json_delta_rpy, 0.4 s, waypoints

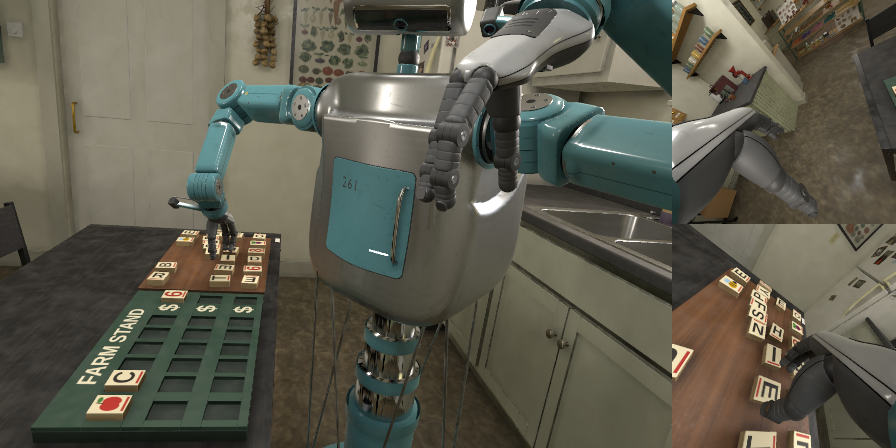R 157 -490 825, 0 0 -100, -84 -54 0, 60, tips 15 10 124, 21 84 125, 4 84 125. L 387 339 1183, 0 0 -100, -100 0 0, 96, tips 15 12 123, 21 -106 124, 4 -106 125. Base. Camera 709 509 1234, -68 -69 -27, -73 68 9

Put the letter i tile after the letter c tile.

{"right": {"position": {"x": -56.1, "y": -55.7, "z": -24.8}, "rotation": {"roll": 0.1, "pitch": -0.2, "yaw": 24.5}, "thumb": {"thumb_x": 0.1, "thumb_y": 0.0, "thumb_z": 0.0}, "index": {"index_x": -0.1, "index_y": -0.3, "index_z": 0.0}, "middle": {"middle_x": 0.0, "middle_y": -0.5, "middle_z": 0.0}}, "left": {"position": {"x": 0.1, "y": 0.0, "z": 0.0}}, "base": {"forward": -0.1, "left": -0.1, "turn_left": 0.0}}
